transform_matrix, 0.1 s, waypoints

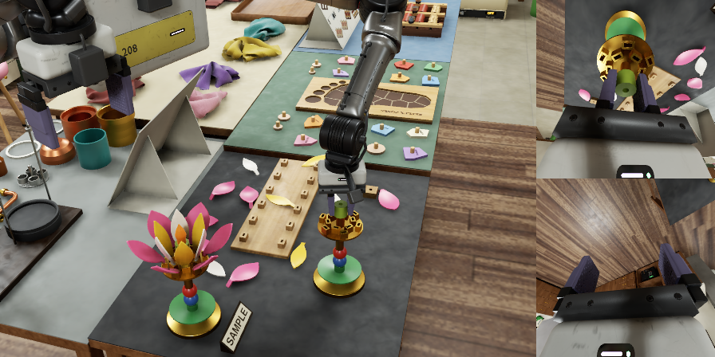R 469 -390 650, 0 0 -100, 0 100 0, 94. L 461 140 212, 0 0 -100, -75 -66 0, 28. Base. Camera 1073 -701 975, -58 60 -55, 74 68 -5
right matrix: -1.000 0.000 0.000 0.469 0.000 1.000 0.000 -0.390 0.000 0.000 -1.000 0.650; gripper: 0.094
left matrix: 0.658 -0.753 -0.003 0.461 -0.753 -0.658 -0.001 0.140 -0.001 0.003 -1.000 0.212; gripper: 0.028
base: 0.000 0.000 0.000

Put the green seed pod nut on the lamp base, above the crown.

left matrix: 0.630 -0.777 0.002 0.462 -0.777 -0.630 -0.007 0.140 0.006 0.003 -1.000 0.212; gripper: 0.019
